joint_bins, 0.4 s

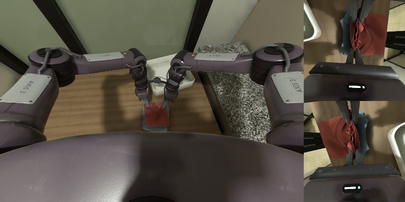R joints 78 24 -112 79 -62 21 62, 408 -70 68, -38 24 -89, 91 -5 -41, 7. L joints 74 15 -106 70 -70 19 55, 413 24 68, -40 -21 -89, -91 4 40, 5. Torso joints 813. Base. Head 0 64. Camera 119 0 723, 43 0 -90, 0 -100 0

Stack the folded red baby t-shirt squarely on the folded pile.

128 129 125 128 131 129 128 17 128 125 125 123 130 132 128 16 128 128 128 128 128 128
